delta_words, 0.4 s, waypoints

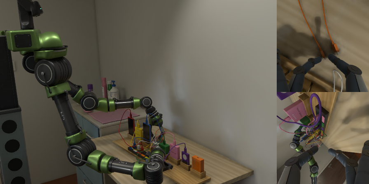R 31 632 1321, -16 42 89, -49 75 -44, 65, tips 0 -21 145, 12 102 130, -12 21 147. L 79 709 1785, 0 98 19, 83 10 -54, 62, tips 0 22 145, 12 -103 128, -12 -10 146. Base. Camera 748, -1 23 97, 100 5 0

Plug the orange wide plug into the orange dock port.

R right 0 open 1t500500501i500501498m500500500 L down 21 near 1 tipaway 0 open 1i500500500
